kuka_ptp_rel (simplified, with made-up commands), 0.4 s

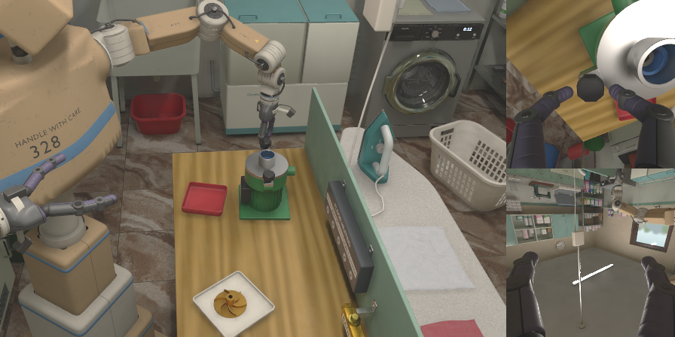R joints 40 65 0 118 -51 39 0, 364 -210 620, 23 97 -7, -97 24 4, 126, tips 0 -74 146, 0 74 147. L joints 102 65 -130 70 -65 14 -166, 349 584 209, -1 0 -100, 14 -99 0, 44, tips 0 31 146, 0 -30 147. Torso joints 704. Base. Camera 926 -703 1226, -34 70 -63, 88 47 5

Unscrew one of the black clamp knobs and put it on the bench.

L: PTP_REL {A1 -2.29, A2 -0.71, A3 0.01, A4 -1.08, A5 2.10, A6 0.37, A7 0.29}
L: GRIP(46.1)
